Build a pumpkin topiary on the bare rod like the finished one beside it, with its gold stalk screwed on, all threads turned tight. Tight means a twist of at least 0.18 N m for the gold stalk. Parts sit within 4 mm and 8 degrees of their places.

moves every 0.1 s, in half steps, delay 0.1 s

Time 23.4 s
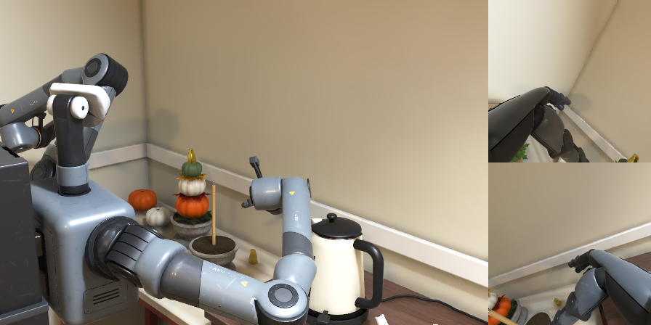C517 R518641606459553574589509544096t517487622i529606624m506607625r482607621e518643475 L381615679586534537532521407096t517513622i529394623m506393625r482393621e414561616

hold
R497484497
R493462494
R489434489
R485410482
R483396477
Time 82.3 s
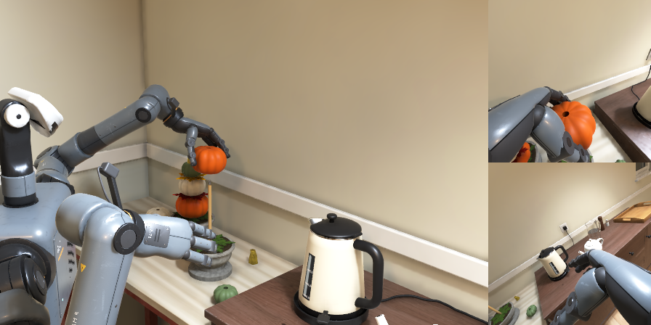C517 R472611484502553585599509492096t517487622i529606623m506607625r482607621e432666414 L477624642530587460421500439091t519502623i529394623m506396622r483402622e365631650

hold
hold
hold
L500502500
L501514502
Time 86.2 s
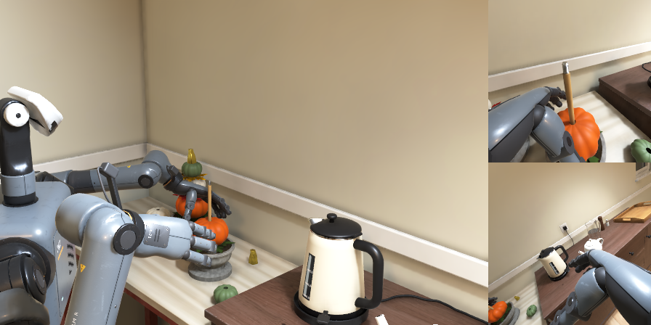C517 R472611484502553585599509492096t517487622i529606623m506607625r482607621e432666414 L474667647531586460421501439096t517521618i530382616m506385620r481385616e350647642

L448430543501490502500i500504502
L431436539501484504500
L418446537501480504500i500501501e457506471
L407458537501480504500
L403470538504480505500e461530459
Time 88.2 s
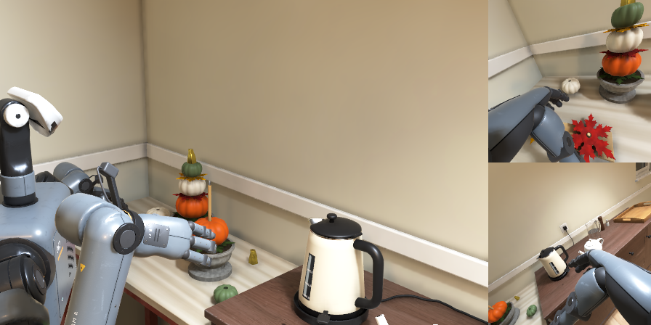C517 R472611484502553585599509492096t517487622i529606623m506607625r482607621e432666414 L401688681539592492480500402096t517520618i530386619m506385620r481385616e330677590

hold
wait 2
Li500501500m500501501
Lt500499501i500503502m500518502r501508502
Lt500496502i500505503m500548492r503535501
Lt499494504i499507504m500560470r505564479
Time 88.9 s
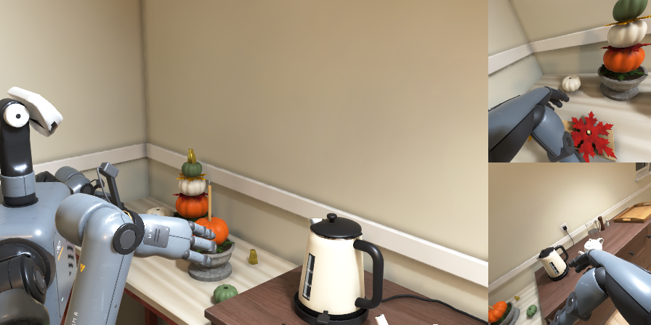C517 R472611484502553585599509492096t517487622i529606623m506607625r482607621e432666414 L401689681538592492480500402096t517520618i530387620m506398621r482392618e330678590

Lt500492504i500506503m500546457r505561457
Lt500496502m500522467r502534457
Lt500498501m500507484
Lm500502494r500502491
Lr500501494
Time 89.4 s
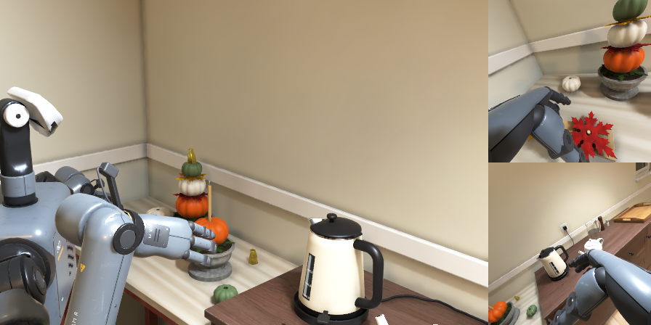C517 R472611484502553585599509492096t517487622i529606623m506607625r482607621e432666414 L401689681538592492480500402071t517513622i529394624m506456577r487460573e330678590

L506510498r500500495
L513528495
L521544492r500499499
L522552492
L521550494
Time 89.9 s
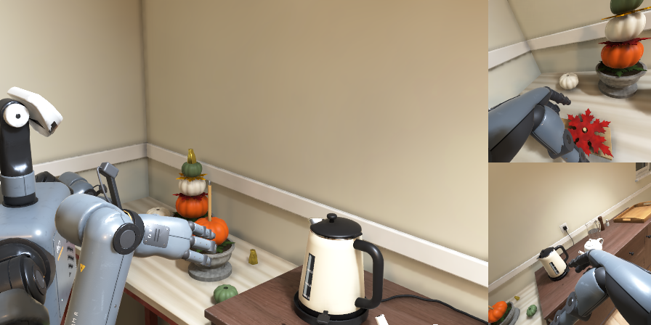C517 R472611484502553585599509492096t517487622i529606623m506607625r482607621e432666414 L404696680539592492480500402071t517513622i529394624m506456575r487460567e333681587

L518542496
L512526498
L504512499
hold
hold
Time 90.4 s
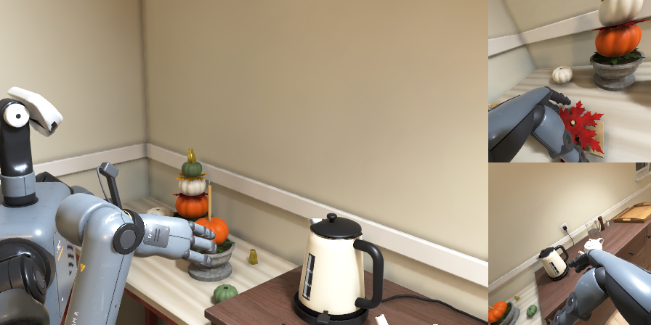C517 R472611484502553585599509492096t517487622i529606623m506607625r482607621e432666414 L407703679538592492480500402071t517513622i529394624m506456575r487460567e335683586

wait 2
Lt500495502i500505502
Lt500489502i499511502
L500498500t500489501i499511501
Lt500490500i499511499
Lt500493500i500506500
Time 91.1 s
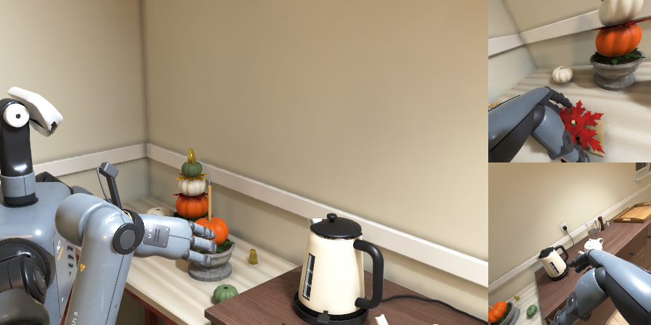C517 R472611484502553585599509492096t517487622i529606623m506607625r482607621e432666414 L407703679538592492480500402055t517502624i528405625m506456575r487460567e335683586

Lt500497501i500501501m500500499r500500499
Lt501494502i500505502m500500497r500500497
Lt500491502i499509502
Lm500500497r500500497
L500502500t501491501i500509501m500500497r500500497
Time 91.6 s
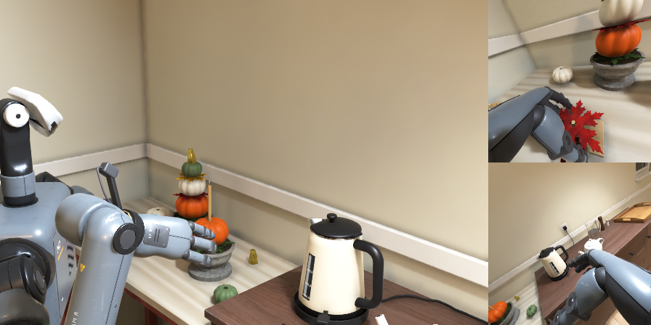C517 R472611484502553585599509492096t517487622i529606623m506607625r482607621e432666414 L407703679538592492480500402053t516501624i528406626m506456572r487460564e335683586

Lm500500497r500500497
L500500500m500500497r500500497
Lm500500497r500500497
hold
Lm500500497r500499497
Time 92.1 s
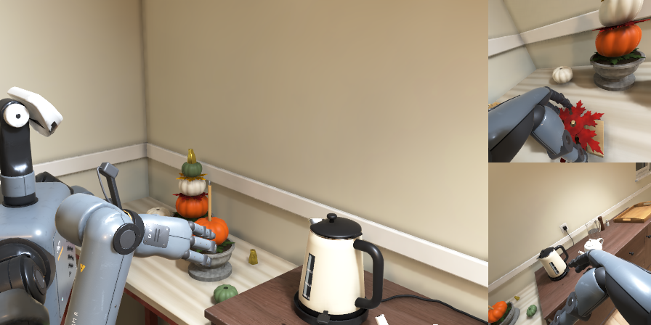C517 R472611484502553585599509492096t517487622i529606623m506607625r482607621e432666414 L407703679538592492480500402053t517500624i528406626m506456567r487460559e335683586

hold
hold
L500482500m500499498r500499499
L500464500
L502454499500502500500
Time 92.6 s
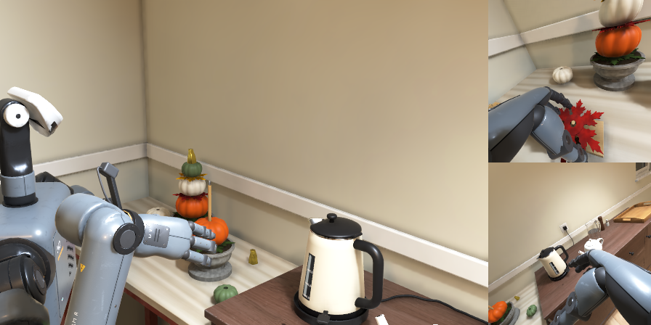C517 R472611484502553585599509492096t517487622i529606623m506607625r482607621e432666414 L407701679538592492480500402053t517500624i528406626m506455564r487458557e334682587

L503450501500504500500
L508434499500512500500
L518414496500520500500
L531406492498522501500
L543404488498524501500
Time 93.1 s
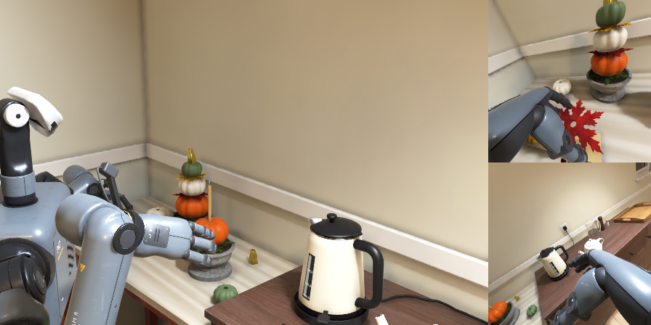C517 R472611484502553585599509492096t517487622i529606623m506607625r482607621e432666414 L410682678537592488470500405053t517500624i528406626m506455563r486458557e331676599

L554408484500526500500
L562414483499526498500
L570418480499526498500
L573424479500526500500e531458582
L577428477500524500500
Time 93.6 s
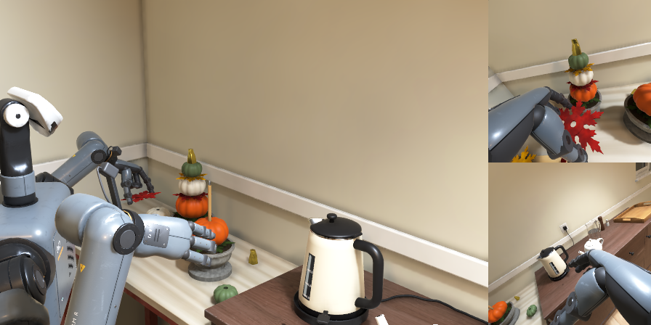C517 R472611484502553585599509492096t517487622i529606623m506607625r482607621e432666414 L426658673533592479448500415053t517500624i528406626m506455563r486458556e337666622

L581430476500524500500
L583436475499524498500
L584440475499526498500
L583444475499524498500
L579450477500522500500
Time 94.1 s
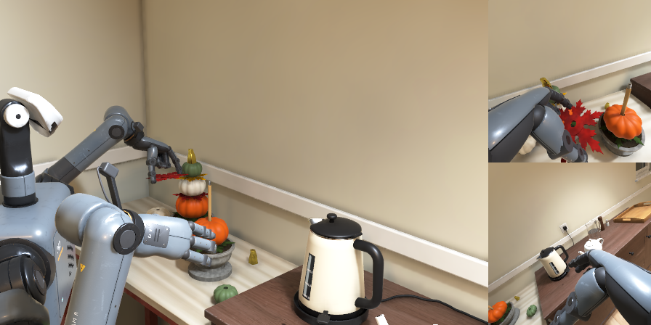C517 R472611484502553585599509492096t517487622i529606623m506607625r482607621e432666414 L448640666527592472429499430053t517500624i528406626m506455563r486458556e353653641

L561462481502518499500
L542476486501512497500
L521488494
hold
hold
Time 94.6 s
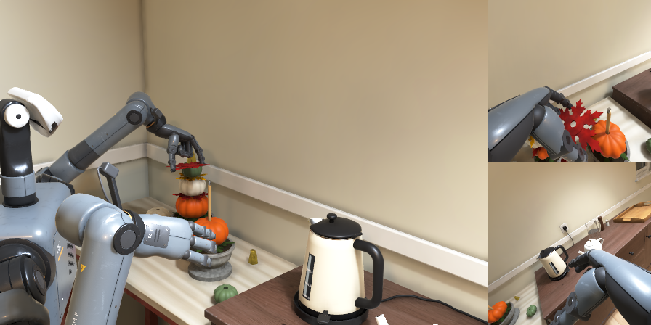C517 R472611484502553585599509492096t517487622i529606623m506607625r482607621e432666414 L460633663524592469421500439053t517500624i528406626m506455563r486458556e360646646

hold
hold
L513500484e503488503
L531500469t503491501i499509501r500499500e509480507
L547500455e517472511
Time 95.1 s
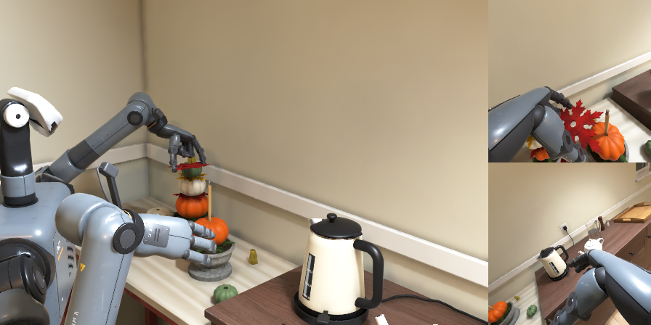C517 R472611484502553585599509492096t517487622i529606623m506607625r482607621e432666414 L463633659524592469421500438053t517500624i528406626m506455563r486457556e361644647

L557500447
L556502445
L548504452t500492501
L531512469
L515518484
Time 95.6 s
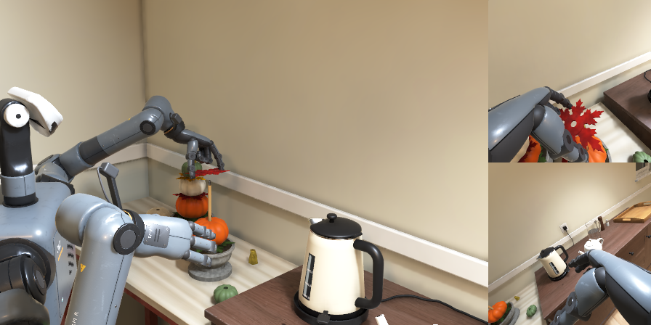C517 R472611484502553585599509492096t517487622i529606623m506607625r482607621e432666414 L476633647524592469421500438053t518500624i528406626m506455563r486457556e366637650

L506514493
hold
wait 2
L498502501
L498506501
L500510500
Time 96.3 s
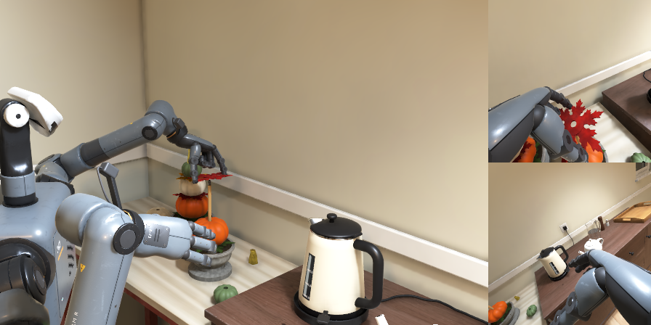C517 R472611484502553585599509492096t517487622i529606623m506607625r482607621e432666414 L477636646524592469421500438053t517501624i528406626m506455563r486457556e366637650

L500510500
L500510500
L500510500
L500510500
L498510501
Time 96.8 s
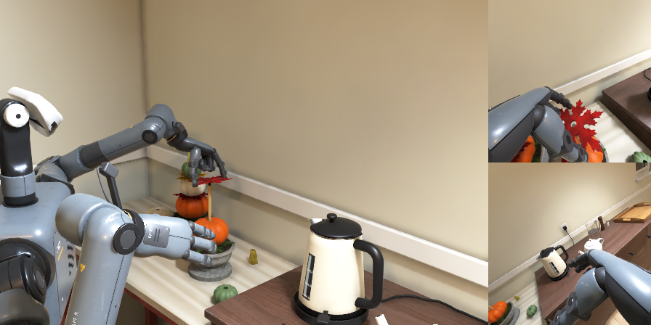C517 R472611484502553585599509492096t517487622i529606623m506607625r482607621e432666414 L477639646524592469421500438053t517501624i528406626m506455563r486457556e365638649

L498508501
hold
hold
hold
L500510500t500491501
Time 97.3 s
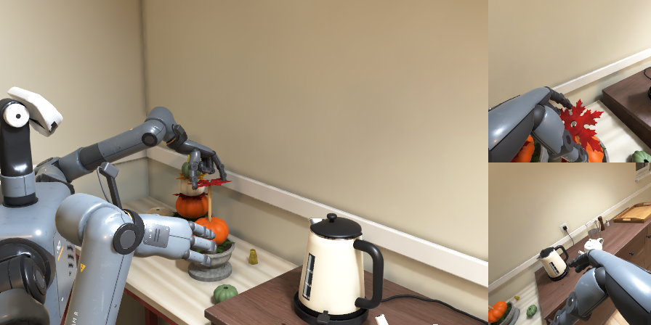C517 R472611484502553585599509492096t517487622i529606623m506607625r482607621e432666414 L477640646524592469421500438053t517501624i528406626m506455563r486457556e364639649

L500530500
L500550500
L500564500
L500570500
L500574500
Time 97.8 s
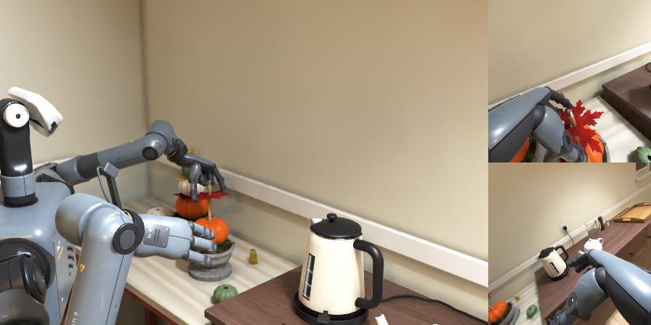C517 R472611484502553585599509492096t517487622i529606623m506607625r482607621e432666414 L477654646524592469421500438053t517501624i528407626m506455563r486457556e361644647

L499566498
L499554498
L500544500
L500534500499500503500
L500520500
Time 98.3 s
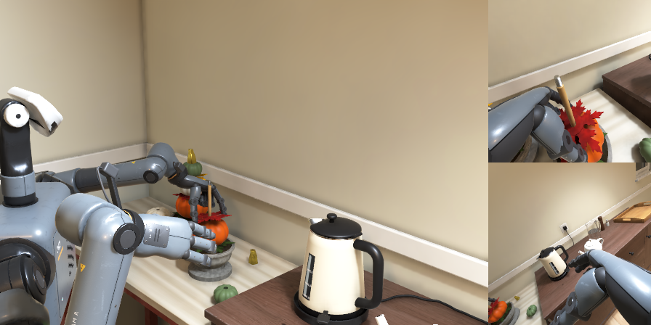C517 R472611484502553585599509492096t517487622i529606623m506607625r482607621e432666414 L477668646524592469421499438053t517500624i528406626m506455563r486457556e358647645

L500508500500500500500
hold
hold
hold
Lt500495500i500504500
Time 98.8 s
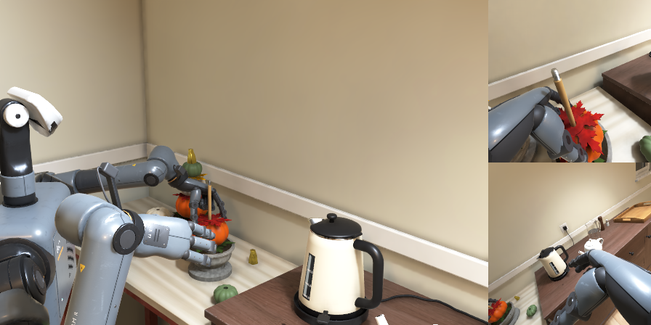C517 R472611484502553585599509492096t517487622i529606623m506607625r482607621e432666414 L477669646524592469421499438053t517501624i528406626m506455563r486457556e357648645

L500500500t501500500i500501500
Lt500501500i500499500
Lt500502501i500499501
Lt500502501i500498501
Lt500502500i500498500
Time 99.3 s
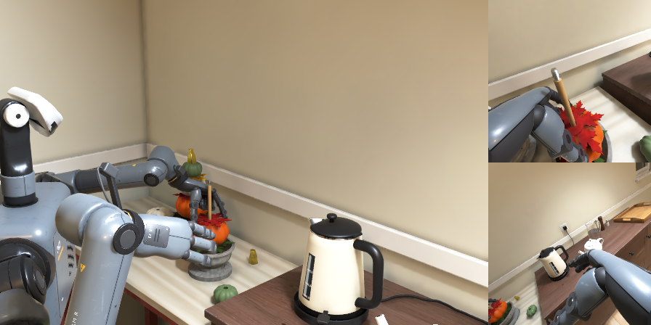C517 R472611484502553585599509492096t517487622i529606623m506607625r482607621e432666414 L477669646524592469421499438058t517504624i528403626m506455563r486457556e357648645

Lt500507498i501494498m500501504r500502504
Lt500507498i501493498m500502507r500503506
Lt500506498i501491497m500502507r500502507
Lm500500506r500501505
Lt500502499i500497499m500499505r500500504
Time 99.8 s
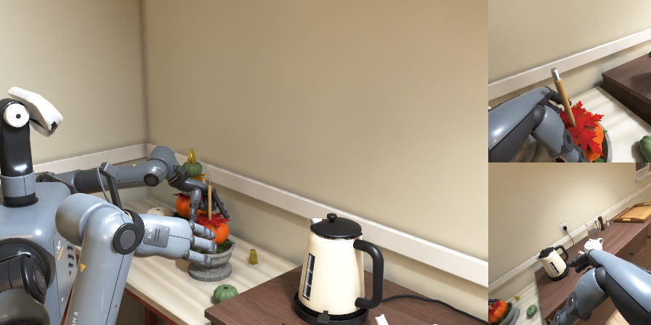C517 R472611484502553585599509492096t517487622i529606623m506607625r482607621e432666414 L477669646524592469421499438067t517511622i529398625m506457571r487460563e357648645

hold
hold
hold
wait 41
L499478503
L494456507
